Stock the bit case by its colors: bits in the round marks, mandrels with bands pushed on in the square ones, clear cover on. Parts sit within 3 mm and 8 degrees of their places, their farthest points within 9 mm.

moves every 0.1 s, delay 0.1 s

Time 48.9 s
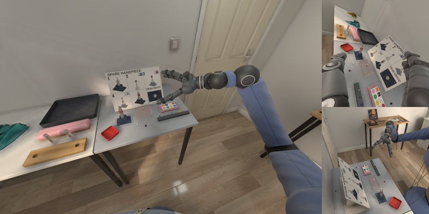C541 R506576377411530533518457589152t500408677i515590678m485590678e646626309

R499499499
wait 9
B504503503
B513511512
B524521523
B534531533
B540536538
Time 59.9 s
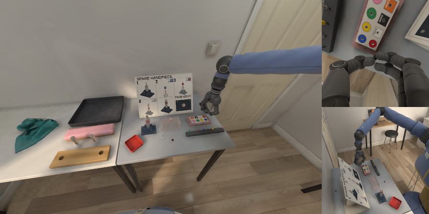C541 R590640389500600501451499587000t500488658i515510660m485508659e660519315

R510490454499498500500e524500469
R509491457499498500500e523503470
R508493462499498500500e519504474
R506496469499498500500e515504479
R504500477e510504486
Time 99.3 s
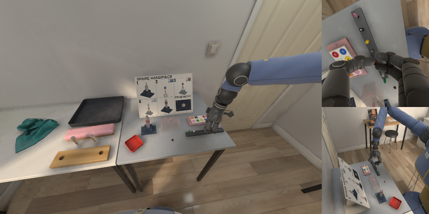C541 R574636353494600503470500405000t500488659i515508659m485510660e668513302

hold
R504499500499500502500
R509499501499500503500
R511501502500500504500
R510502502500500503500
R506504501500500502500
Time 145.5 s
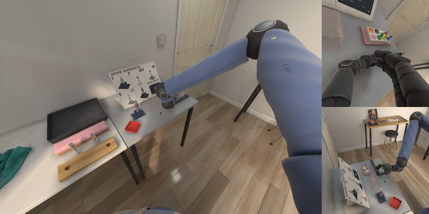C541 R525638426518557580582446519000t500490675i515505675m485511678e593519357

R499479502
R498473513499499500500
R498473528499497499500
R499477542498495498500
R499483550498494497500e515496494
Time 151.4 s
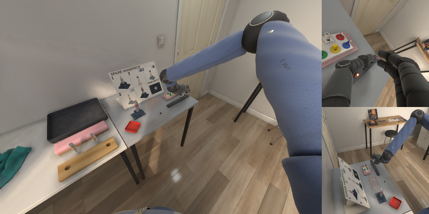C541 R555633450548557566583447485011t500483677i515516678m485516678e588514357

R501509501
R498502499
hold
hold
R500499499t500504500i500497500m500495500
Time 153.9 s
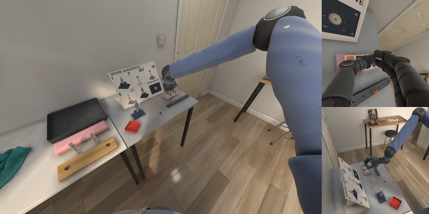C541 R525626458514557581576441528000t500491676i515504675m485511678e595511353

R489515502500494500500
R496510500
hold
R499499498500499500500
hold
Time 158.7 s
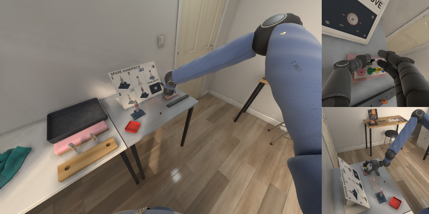C541 R521632457506555584573441534017t500477678i515515678m485516678e598514353

R535486469499512503500t500505499
R539497468499514503500
R539507471499514503500
R530516479499512502500
R519524491
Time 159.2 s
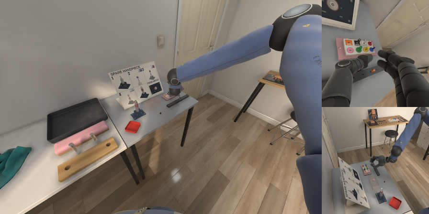C541 R538627442519556580582446519012t500482677i515516678m485516678e606510350

R508526499500504500500
R503522502e506530507
R500514502e510530505
Re508518502
hold
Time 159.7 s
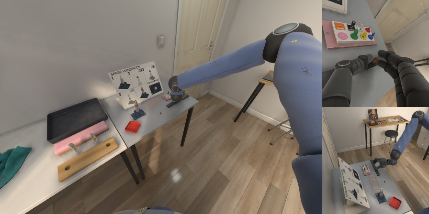C541 R544638441524557578584447513011t500482677i515516678m485516678e609522352

hold
hold
Rt500506500i500495500m500495500
R500498498
Rt500506500i500495500m500495500
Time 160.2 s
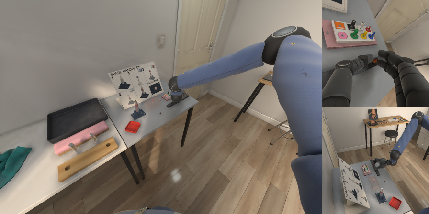C541 R544639441524557579583447513010t500483677i515515678m485515678e609523352

Rt500506500i500495500m500495500
Rt500501499i500499500m500499499
Rt500505498i500498499m500496498
Rt500508495i500495497m500492496
R499497499t500511495i500493497m500490496
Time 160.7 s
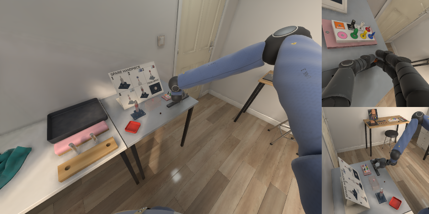C541 R544638441524557579583447513000t500489677i515509678m485512678e609523352

R498489499
R496479500m500489496
R488473503500504499500
R478474508500508498500
R467480513500512497500e444507519
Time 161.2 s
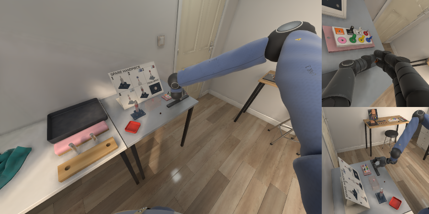C541 R542632441525557578584446512000t500491675i515505676m485512678e606519352

R463487516501514497500e432514521
R462493516501514497500e421505517
R465496515501513497500e415492510
R467497513501513497500e415490504
R469500512501512497500e418496500
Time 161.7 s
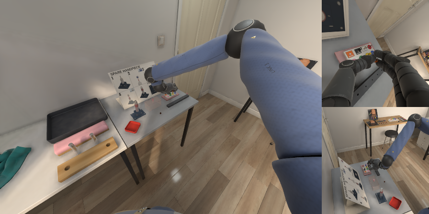C541 R526626449544556571582443494000t500491675i515505676m485512678e572518360

R470506512501511497500e423506498
R474511511501509498500t500508497m500488495e435515498
R483513506500506499500e459518500
R492512502500503499500
R498507500
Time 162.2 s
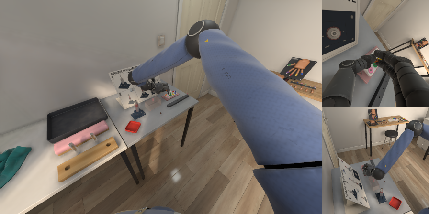C541 R514630455558553562577440479000t500491676i515505676m485512678e539519360

R499501499
hold
hold
hold
R499500499501500500500
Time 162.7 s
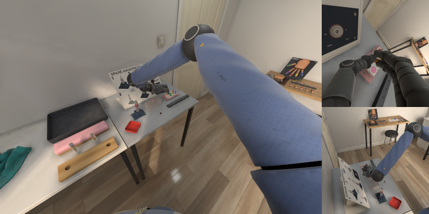C541 R514632455559553562577439479000t500491676i515505676m485512678e537522360

R499501499502500499500
R499502499503500499500
R499503500
hold
R499502499
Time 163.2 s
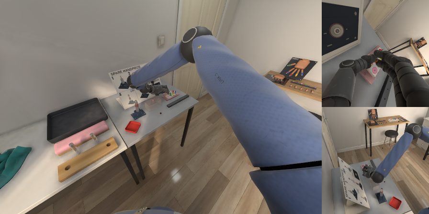C541 R514634456559550563576439477000t500491676i515505676m485512678e535523360

hold
R499502499
R500502499
R500503499i500497499m500487495
R499503499
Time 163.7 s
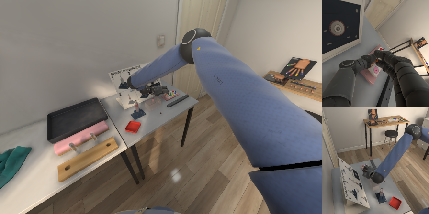C541 R514635456559550563576439477000t500491676i515505676m485512678e535524360

R499503499
R499503499
R500504499
R499503499
R499501499
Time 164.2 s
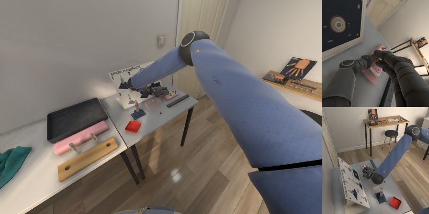C541 R514638456559550563576439477000t500491676i515504676m485511678e535526361

hold
hold
hold
Rt500505498i500498499m500492497
Rt500501500i500499500m500498500
Rt500499500i500501500m500501500
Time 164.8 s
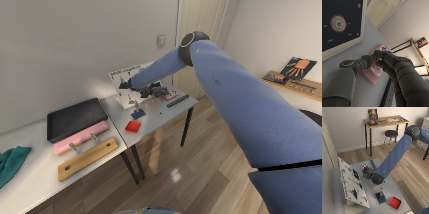C541 R513638456559550563576439477000t500491676i515504676m485512678e535527361

Rt500497500i500503500m500502500
R500498499t500496500i500504500m500503499
Rt500494500i500507500m500504499
Rt500493500i500507501
Rt500493501i500506502m500501500
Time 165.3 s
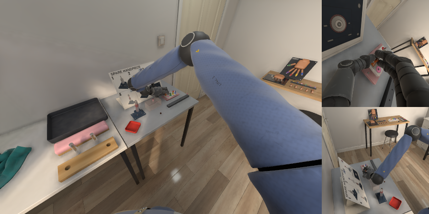C541 R514638456559550563576439477002t500488676i515509676m485516678e535526361

Rt500494501m500499500
Rt500494502i500503501
Rt500494502
R499498499t500494502
R499495499
R499489498t500496502e498493498
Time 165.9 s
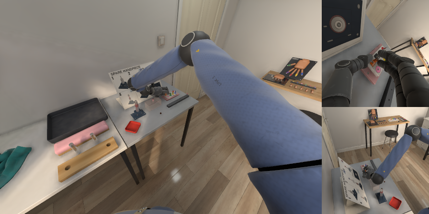C541 R513638456559550563576439477012t500481676i515516678m485516678e535526361

R502481497500499500500t500500501
R509475496499498501500t500503500
R521475496497496502500t500504499
R536479497495494503500
R548485497493492503500
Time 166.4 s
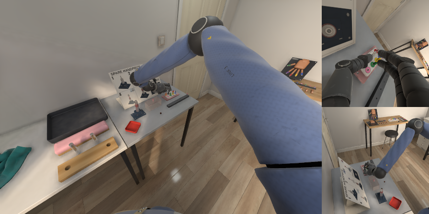C541 R519628454555553564578440482012t500482677i515516678m485516678e542516359

R554491498493491504500
R555495498493491505500
R556499498493491505500
R554502499493491504500e575491484
R551508501493491504500e568498484
